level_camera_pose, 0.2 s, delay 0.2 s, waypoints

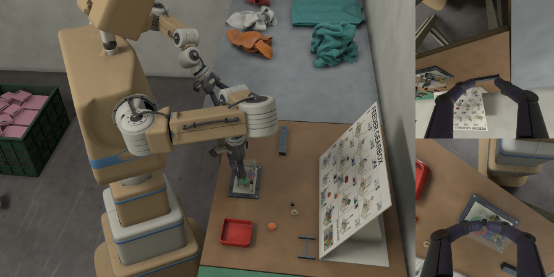R 19 1130 1093, 0 100 0, -35 0 94, 5, tips 0 -12 130, 0 10 130. L 12 1088 1396, 58 76 -28, 43 0 90, 35, tips 0 26 146, 0 -25 147. Base. Camera 1196, -4 66 75, 100 7 0
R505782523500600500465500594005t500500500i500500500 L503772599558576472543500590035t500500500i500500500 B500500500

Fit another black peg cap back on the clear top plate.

R505783523499600500464500593000t500507496i500490494 L503772599558576472544500590034 B501500501
